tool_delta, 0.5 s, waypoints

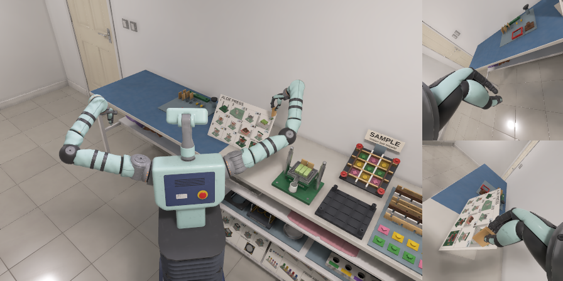R 402 894 1492, -8 99 -6, -61 0 79, 3, tips 12 33 105, 19 49 105, 5 48 105. L -525 926 1355, 0 100 0, 4 0 -100, 1, tips 13 -29 104, 13 -49 105, 6 -37 62. Base. Camera 1240, 2 61 79, 100 -3 0

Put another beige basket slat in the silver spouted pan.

R498500501500500500497t501516494i499493497m500492496 L501500500500500500499t500500500i500500500m500500500 B375419466
